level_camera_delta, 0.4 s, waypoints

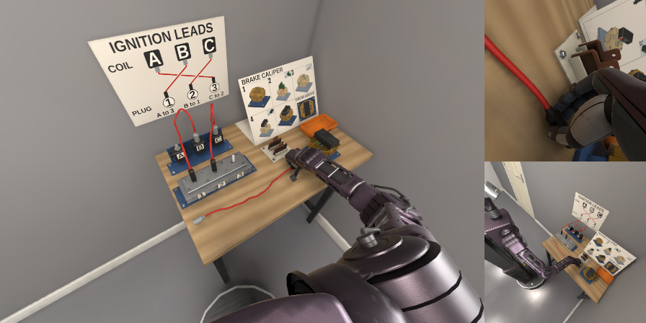R 223 658 504, 35 92 18, -54 4 84, 16, tips 13 23 105, 20 52 106, 5 51 106, -8 34 56, -18 33 50. Base. Head -23 51. Camera 675, 0 78 62, 100 0 0

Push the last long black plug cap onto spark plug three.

R502492499499500500484t502522493i498491496m499490495r500500497l501500498 B500500500 E500499
